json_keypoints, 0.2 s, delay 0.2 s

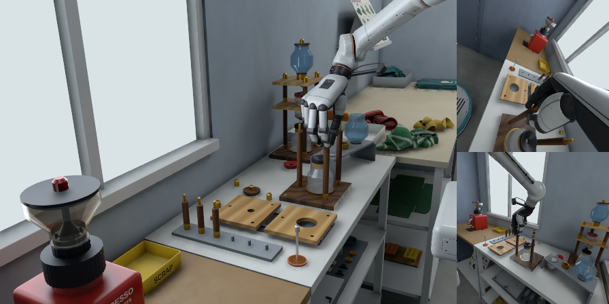R 514 -106 210, 0 -1 -100, 34 94 -1, 11, tips 21 50 177, 34 81 178, 9 83 178, -14 57 94, -30 56 84. Base. Camera 121 1099 593, 50 -81 -31, -86 -51 -5
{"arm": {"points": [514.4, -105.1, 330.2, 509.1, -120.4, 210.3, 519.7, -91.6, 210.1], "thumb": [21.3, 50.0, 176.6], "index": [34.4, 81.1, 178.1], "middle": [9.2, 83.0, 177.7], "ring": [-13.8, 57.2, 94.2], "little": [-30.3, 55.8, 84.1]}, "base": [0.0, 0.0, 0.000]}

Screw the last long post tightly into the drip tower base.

{"arm": {"points": [514.2, -105.4, 330.1, 508.7, -114.3, 210.1, 520.4, -98.1, 210.1], "thumb": [22.3, 63.5, 171.9], "index": [32.2, 73.5, 175.4], "middle": [8.3, 77.2, 175.1], "ring": [-13.8, 57.2, 90.2], "little": [-29.3, 55.8, 80.1]}}
